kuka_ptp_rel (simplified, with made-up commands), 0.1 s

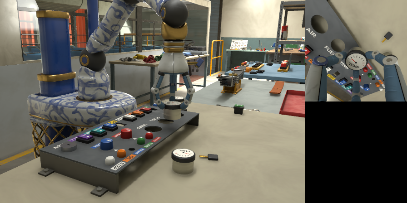R joints -1 34 -35 86 21 66 27, 529 -197 126, 1 0 -100, 43 -90 0, 53, tips 0 -34 146, 30 17 146, -30 17 146. Torso joints 495. Base. Camera 846 -897 322, -47 85 -24, 88 48 1

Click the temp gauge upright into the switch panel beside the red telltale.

PTP_REL {A1 -0.24, A2 -0.43, A3 -1.57, A4 2.09, A5 0.89, A6 -1.17, A7 4.75}
GRIP(38.0)
